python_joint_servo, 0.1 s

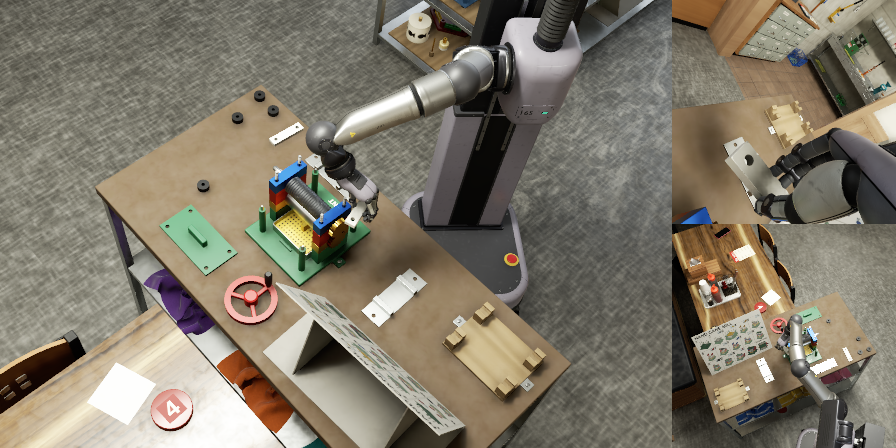R joints 132 15 -67 77 -113 99 45, 411 -441 218, 2 -1 -100, 52 85 0, 18, tips 12 24 106, 18 55 107, 3 55 108, -11 64 102. Torso joints 765. Base. Camera 1378 -622 1646, -54 7 -84, 4 100 6
arm.servo_j([2.312, 0.255, -1.166, 1.339, -1.974, 1.724, 0.777])
arm.gripper.move(0.018)
arm.move_thumb(0.012, 0.024, 0.106)
arm.move_index(0.018, 0.055, 0.107)
arm.move_middle(0.003, 0.055, 0.108)
arm.move_ring(-0.011, 0.064, 0.102)
torso.move(0.765)
base.move(0.000, 0.000, 0.000)

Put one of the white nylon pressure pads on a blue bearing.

arm.servo_j([2.342, 0.310, -1.241, 1.288, -1.926, 1.698, 0.924])
arm.gripper.move(0.003)
arm.move_thumb(0.013, 0.049, 0.098)
arm.move_index(0.017, 0.043, 0.104)
arm.move_middle(0.004, 0.043, 0.104)
